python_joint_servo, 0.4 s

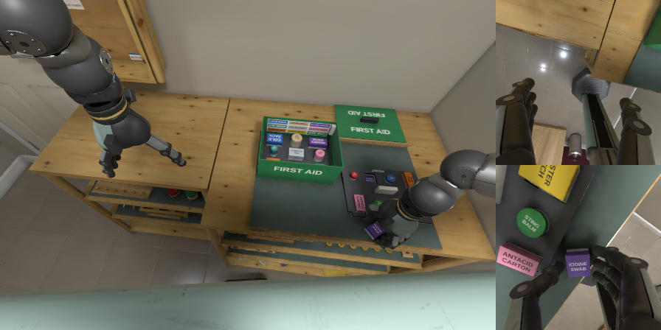R joints 91 85 -123 126 -63 -18 -78, 310 -400 892, 0 0 -100, -91 -42 0, 43, tips 0 -30 145, 23 30 146, 0 30 147, -23 30 146. L joints 132 45 -120 131 -72 23 -98, 408 209 1142, 0 0 -100, 0 -100 0, 126, tips 0 76 145, 23 -74 147, 0 -74 147, -23 -74 147. Torso joints 832. Base. Camera 124 -4 1546, 55 -2 -83, -5 -100 0
right.servo_j([1.586, 1.477, -2.149, 2.203, -1.094, -0.320, -1.360])
right.gripper.move(0.043)
right.move_thumb(0.000, -0.030, 0.145)
right.move_index(0.023, 0.030, 0.146)
right.move_middle(0.000, 0.030, 0.147)
right.move_ring(-0.023, 0.030, 0.146)
left.servo_j([2.311, 0.784, -2.094, 2.287, -1.260, 0.399, -1.711])
left.gripper.move(0.126)
left.move_thumb(0.000, 0.076, 0.145)
left.move_index(0.023, -0.074, 0.147)
left.move_middle(0.000, -0.074, 0.147)
left.move_ring(-0.023, -0.074, 0.147)
torso.move(0.832)
base.move(0.000, 0.000, 0.000)

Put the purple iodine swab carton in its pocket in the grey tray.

right.servo_j([1.561, 1.478, -2.129, 2.199, -1.090, -0.322, -1.366])
right.gripper.move(0.039)
right.move_thumb(0.000, -0.028, 0.145)
right.move_index(0.023, 0.027, 0.146)
right.move_middle(0.000, 0.027, 0.147)
right.move_ring(-0.023, 0.027, 0.146)
left.servo_j([2.310, 0.784, -2.094, 2.288, -1.259, 0.398, -1.710])
base.move(0.000, 0.000, 0.001)
